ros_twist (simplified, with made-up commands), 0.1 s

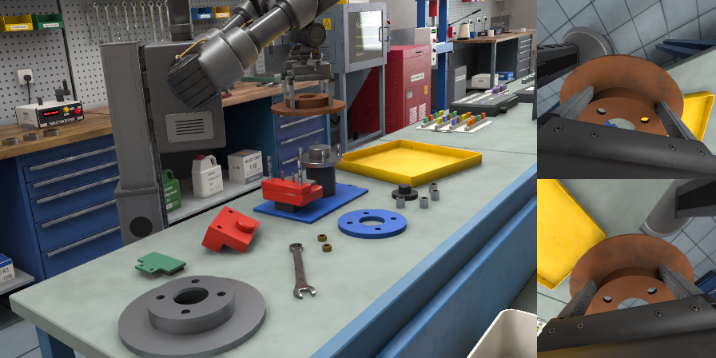R 424 96 205, -1 11 -99, -100 -1 1, 110. L 422 204 207, -1 -12 -99, 100 2 -1, 110. Base. Camera 70 -1521 459, 12 95 -29, 99 -14 -7

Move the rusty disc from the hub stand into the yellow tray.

right_twist: {linear: {x: 0.032, y: -0.026, z: -0.014}, angular: {x: 0.00, y: 0.00, z: 0.00}}
right_gripper: {position: 0.110}
left_twist: {linear: {x: 0.036, y: -0.020, z: -0.017}, angular: {x: 0.00, y: 0.00, z: 0.00}}
left_gripper: {position: 0.110}
cmd_vel: {linear: {x: 0.000, y: 0.000}, angular: {z: 0.00}}
